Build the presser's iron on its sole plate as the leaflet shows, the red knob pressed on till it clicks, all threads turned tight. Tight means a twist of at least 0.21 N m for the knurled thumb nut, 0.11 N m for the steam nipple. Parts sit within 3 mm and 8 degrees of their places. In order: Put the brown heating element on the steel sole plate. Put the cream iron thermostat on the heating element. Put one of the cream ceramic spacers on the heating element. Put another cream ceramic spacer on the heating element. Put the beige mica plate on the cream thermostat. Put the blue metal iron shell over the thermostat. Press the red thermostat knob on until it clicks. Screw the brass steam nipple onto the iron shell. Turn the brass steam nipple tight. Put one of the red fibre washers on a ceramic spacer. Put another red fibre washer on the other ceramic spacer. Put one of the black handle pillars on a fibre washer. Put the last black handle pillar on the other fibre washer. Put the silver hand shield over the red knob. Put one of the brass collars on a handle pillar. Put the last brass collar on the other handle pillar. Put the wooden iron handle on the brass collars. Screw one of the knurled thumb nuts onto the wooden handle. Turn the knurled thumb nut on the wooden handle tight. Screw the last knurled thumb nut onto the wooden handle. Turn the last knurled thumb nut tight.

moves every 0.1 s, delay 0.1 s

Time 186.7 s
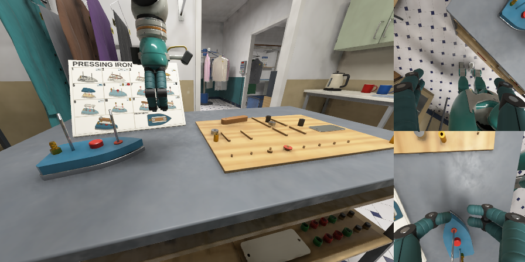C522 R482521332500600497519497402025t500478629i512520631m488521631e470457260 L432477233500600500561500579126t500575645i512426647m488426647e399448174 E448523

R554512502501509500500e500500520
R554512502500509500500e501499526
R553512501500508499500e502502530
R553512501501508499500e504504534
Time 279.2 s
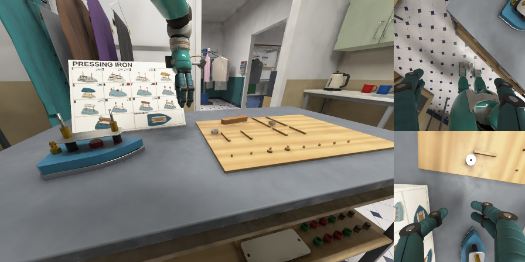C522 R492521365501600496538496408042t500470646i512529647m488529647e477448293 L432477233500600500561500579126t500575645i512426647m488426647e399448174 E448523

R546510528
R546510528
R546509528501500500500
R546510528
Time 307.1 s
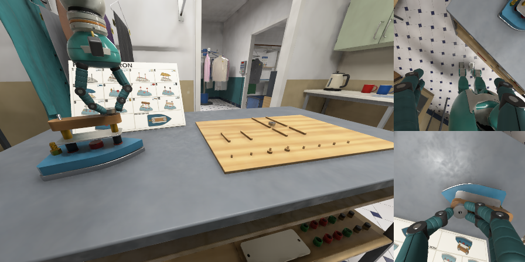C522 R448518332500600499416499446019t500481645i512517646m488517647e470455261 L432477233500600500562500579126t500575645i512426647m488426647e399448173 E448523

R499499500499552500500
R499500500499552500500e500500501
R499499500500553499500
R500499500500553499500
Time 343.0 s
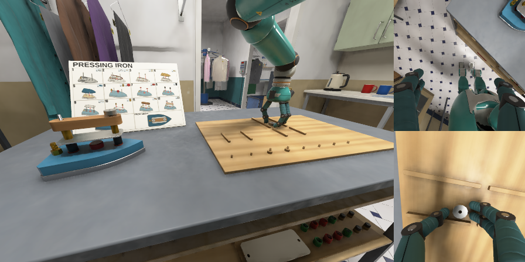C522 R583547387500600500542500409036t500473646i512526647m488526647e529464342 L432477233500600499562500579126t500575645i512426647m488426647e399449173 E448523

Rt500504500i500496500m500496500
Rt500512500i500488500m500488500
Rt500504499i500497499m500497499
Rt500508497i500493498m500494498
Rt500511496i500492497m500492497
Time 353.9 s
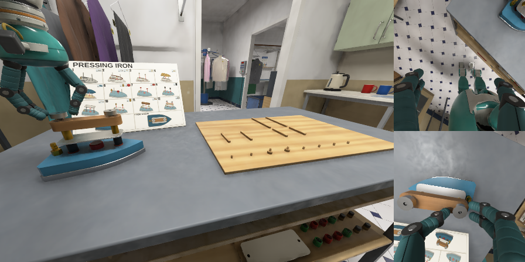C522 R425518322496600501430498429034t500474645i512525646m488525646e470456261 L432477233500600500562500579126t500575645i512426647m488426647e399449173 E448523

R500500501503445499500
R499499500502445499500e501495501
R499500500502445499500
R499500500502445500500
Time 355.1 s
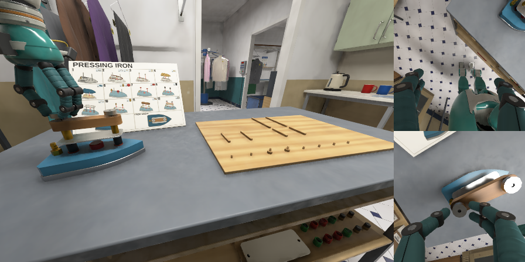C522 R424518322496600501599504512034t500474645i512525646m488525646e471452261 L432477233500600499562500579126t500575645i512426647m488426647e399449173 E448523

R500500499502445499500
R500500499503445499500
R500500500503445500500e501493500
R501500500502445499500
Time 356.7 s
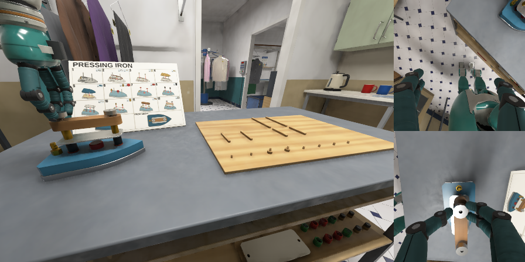C522 R425518322496600501463497593024t500479645i512520646m488520646e471449262 L432477233500600499562500579126t500575645i512426647m488426647e399449173 E448523

R500500500500504500500t500504500i500496500
R500500500499522501500t500504500i500496500
R500500500498542501500t500501500i500499500m500498500
R500500501498551500500t500505498i500496499m500495499
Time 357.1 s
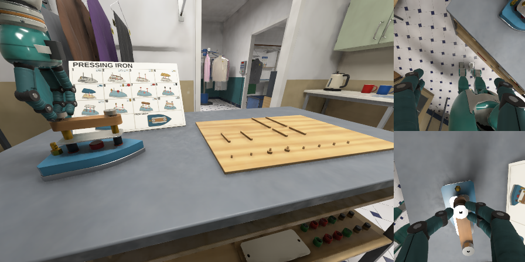C522 R424518322495600501485498599021t500482645i512518647m488521646e471449262 L432477233500600499562500579126t500575645i512426647m488426647e399449173 E448523

R501500501498552500500t500508497i500493498m500493498e500502500
R501500500498552500500t500510496i500493497m500493498
R501500500498553501500t500511496i500492497
R501500500498553501500t500511495m500494498
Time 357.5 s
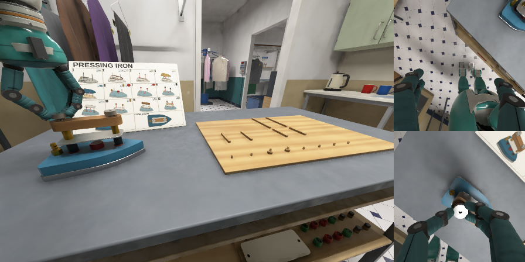C522 R424519322496600501567502574018t500482645i512517646m488517646e471451261 L432478233500600499562500579126t500575645i512426647m488426647e399449173 E448523

R501500500498552500500t500513495i500491497m500493498
R501500500498552500500
R502500500498553501500m500494498
R502500500497553501500e500500500
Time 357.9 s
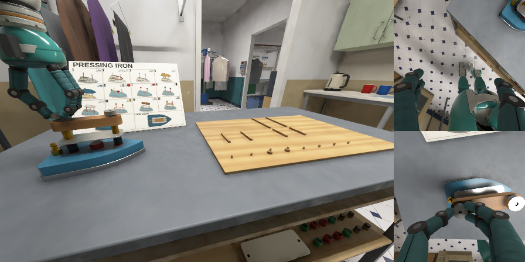C522 R424519322496600502599504515017t500482645i512516646m488517646e471453261 L432478233500600499562500579126t500575645i512426647m488426647e399449173 E448523

R502500500497552500500
R501500500498552500500
R502500499498553501500
R502500499498553501500
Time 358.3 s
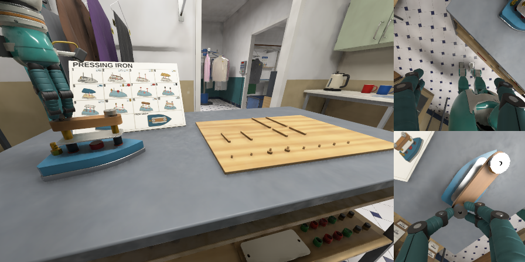C522 R424519323496600502574504433017t500482645i512516646m488517646e471455261 L432477233500600499562500579126t500575645i512426647m488426647e399449173 E448523

R502500499497553500500
R501500499497552500500e500500500
R501500499498552501500
R502499499498553501500
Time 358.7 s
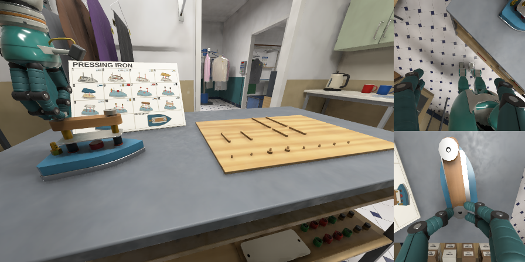C522 R424519323496600501515502401017t500482645i512516646m488517646e470455261 L432477233500600499562500579126t500575645i512426647m488426647e399449173 E448523

R501499499498553501500
R501500499498552500500
R501500498497552500500
R501500498497552501500e501499500
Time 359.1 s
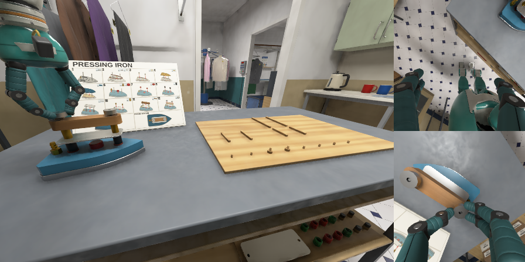C522 R425518323496600502441499419017t500483645i512516646m488517646e470456260 L432477233500600499562500579126t500575645i512426647m488426647e399449174 E448523

R501500498498552501500
R500499498498553501500
R500500498498553501500
R500500499498552501500
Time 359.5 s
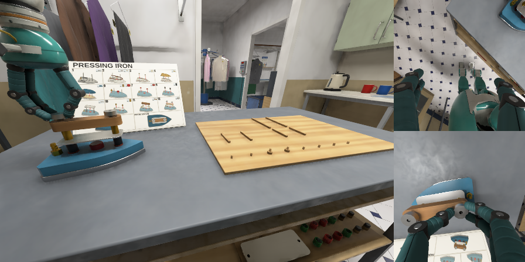C522 R425519322496600501401496485017t500483645i512517646m488518646e470457260 L432478233500600499562500579126t500575645i512426647m488426647e399449173 E448523

R500499499498548501500t500509497i500493498m500494498
R500499499499531500500t500503499i500497499m500498499
Rt500499500i500501500m500501500
R500499500t500498500i500502500m500502500
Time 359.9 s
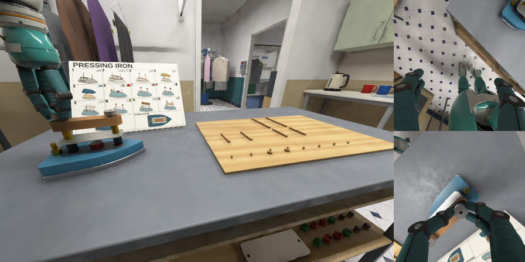C522 R425519322496600502409496540018t500483645i512518646m488519646e470459260 L432478233500600499562500579126t500575645i512426647m488426647e399449173 E448523

R500498500500498501500t500496500i500503500m500503500
R500497500500492500500t500496500i500504500m500504500
R500497500500483500500t500494500i500506500m500506500e500494501
R500499501501467500500t500495500i500504500
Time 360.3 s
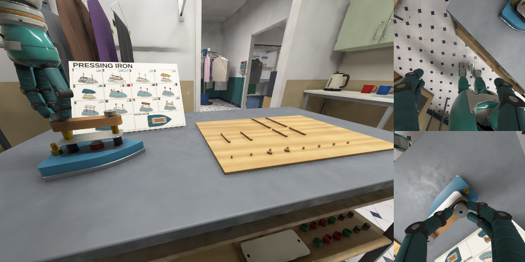C522 R425518322496600501404496528028t500478645i512523647m488523646e470457260 L432478233500600500562500579126t500575645i512426647m488426647e399449173 E448523

R500500501502452499500t500496500m500502500
R500499500503446499500i500501500
R500500500502445499500
R500500500502445499500e501496502
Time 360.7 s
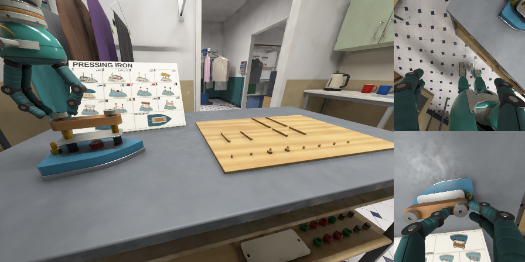C522 R425517322496600502407497464034t500474645i512525647m488526646e470457260 L432477233500600500562500579126t500575645i512426647m488426647e399449174 E448523

R500500501502445500500
R499499501502445500500
R500502500502445499500
R499500500502445499500
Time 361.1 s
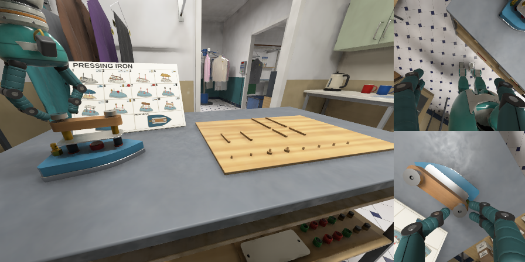C522 R425518322496600501463499407034t500474645i512525647m488526646e470456261 L432478233500600499561500579126t500575645i512426647m488426647e399449173 E448523

R499499500503445499500e500495500
R500500500503445500500
R500500500502446500500
R499499500502445499500
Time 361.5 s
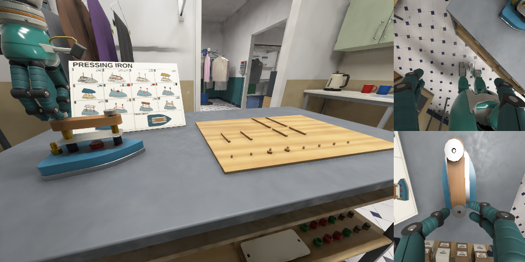C522 R425518322496600501552503414034t500474645i512525647m488526646e471454261 L432477233500600500562500579126t500575645i512426647m488426647e399449174 E448523

R500500500502445499500
R500500499502445499500
R500500499502445500500e501494500
R499500499502445500500
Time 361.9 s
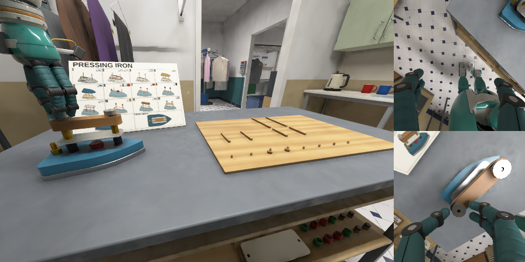C522 R424518322496600501598504480034t500474645i512525647m488526646e471453261 L432477233500600499562500579126t500575645i512426647m488426647e399449173 E448523

R500500500503445499500
R500500500503445499500
R500500500502445500500
R500499500502445500500e501493501
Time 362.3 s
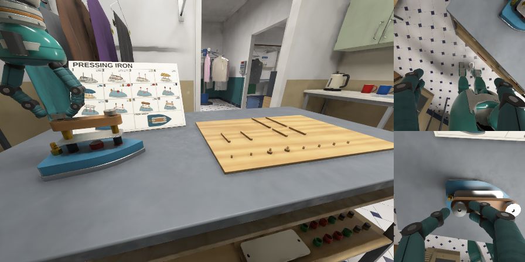C522 R424518322496600502587503550034t500474645i512525647m488526646e471452261 L432477233500600499561500579126t500575645i512426647m488426647e399449173 E448523

R501500500502445499500
R501500499502445499500
R500499500502445499500
R500499500502446500500
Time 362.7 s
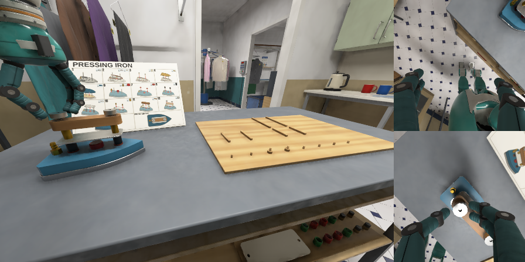C522 R425517322496600501512499599034t500474645i512525647m488526646e471449262 L432477233500600499562500579126t500575645i512426647m488426647e399449174 E448523

R500501500502449500500
R501500500502468500500
R501500500501488499500
hold
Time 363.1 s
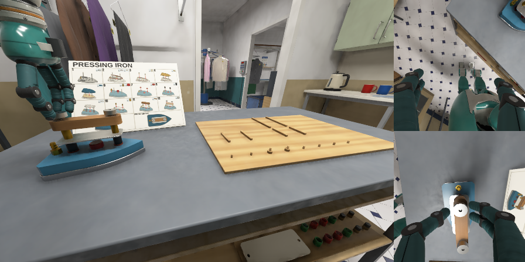C522 R425517322496600502464497593034t500474645i512525647m488526646e472448262 L432477233500600499562500579126t500575645i512426647m488426647e399449174 E448523

hold
R499502500t500503500i500496500m500496500
R499504500500501501500t500511500i500489500m500489500
Rt500503500i500497500m500498500
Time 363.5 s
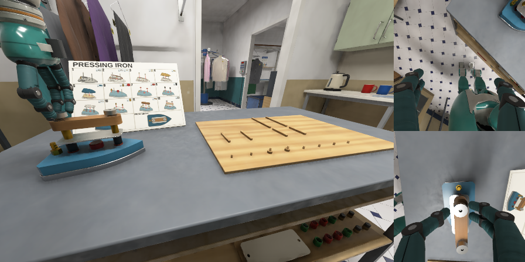C522 R425518322496600502464497593027t500477645i512522647m488522647e471449262 L432477233500600499562500579126t500575645i512426647m488426647e399449174 E448523

R500501500500501500500t500501500i500498500m500498500
Rt500501500i500498499m500499500
R500501500499505500500t500506499i500494499m500495499
R500500500499523500500t500511497i500491498m500492498e500499502
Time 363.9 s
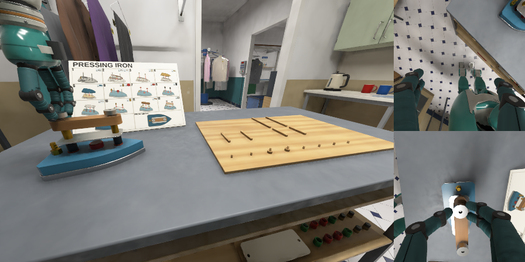C522 R425518322496600502466497594022t500480645i512519647m488520646e471449262 L432477233500600499562500579126t500575645i512426647m488426647e399449174 E448523

R500500500498541500500t500510496i500491497m500492497
R500500500498550501500t500507497i500493497m500494498
R500500500498552501500t500508497i500492497
R500500500498553500500i500493498
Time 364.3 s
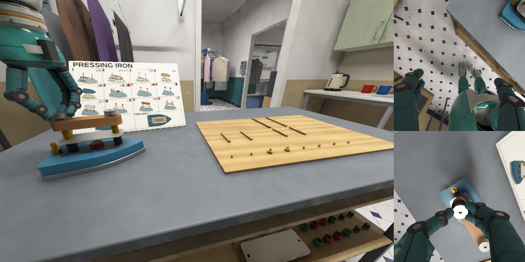C522 R424519322496600501525500597018t500482645i512517646m488517646e471450262 L432477233500600499562500579126t500575645i512426647m488426647e399449173 E448523

R500500500498553500500t500510497i500492498m500494499
R501500500498552501500t500511496i500491497m500493498
R501500500498552501500t500512496i500490497m500492498
R501500500498553501500e499502500
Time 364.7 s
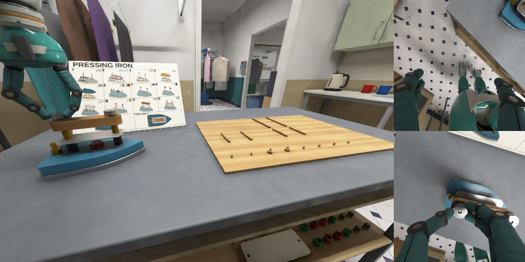C522 R424519322496600502586503550018t500482645i512517646m488516646e471452261 L432477233500600499562500579126t500575645i512426647m488426647e399449173 E448523

R501500500498553501500t500513495m500493498
R501500500497552501500m500494498
R500500500497552501500
R501500500498552500500
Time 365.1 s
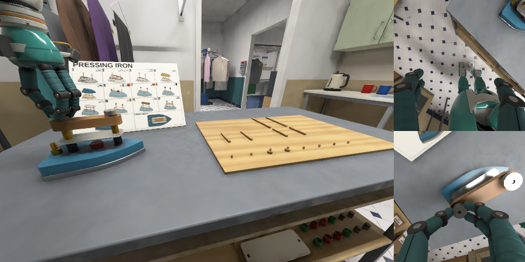C522 R424519322496600501597505475017t500481645i512516646m488516646e471454261 L432477233500600499562500579126t500575645i512426647m488426647e399449173 E448523

R501500499498553500500e500500499
R501500500498553501500
R501500500498552501500
R501500499498552501500
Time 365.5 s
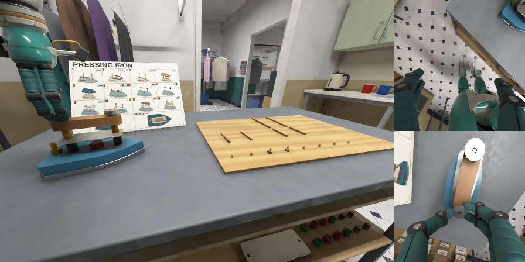C522 R424519323496600502550503414017t500481645i512516646m488516646e471454261 L432477233500600499562500579126t500575645i512426647m488426647e399449173 E448523

R501500499498553501500
R501500499497553501500
R501500499497552501500
R501500499498552500500e500499500
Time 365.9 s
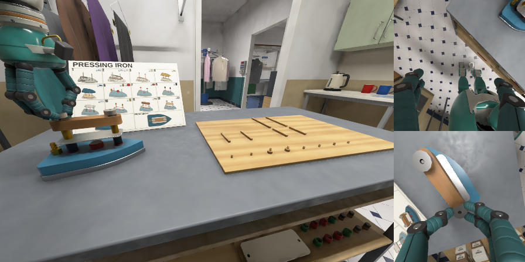C522 R425519322496600501465500406017t500482645i512516646m488516646e470456261 L432477233500600499562500579126t500575645i512426647m488426647e399449173 E448523

R501500499498552500500
R501500499498553501500
R501500499498553501500
R501500499497552501500
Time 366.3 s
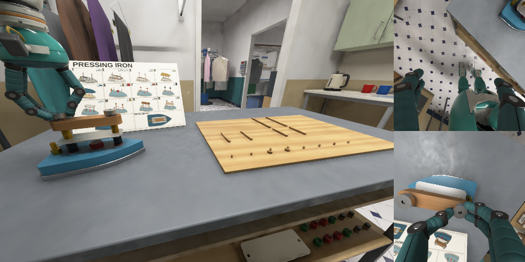C522 R425519322496600502413497450017t500482645i512516646m488517646e470457260 L432477233500600499562500579126t500575645i512426647m488426647e399449173 E448523

R500500499497552501500
R500499499498553501500
R500499499498549500500t500509497i500493498m500494498e501499499
R500500499499530500500t500503499i500497499m500498499
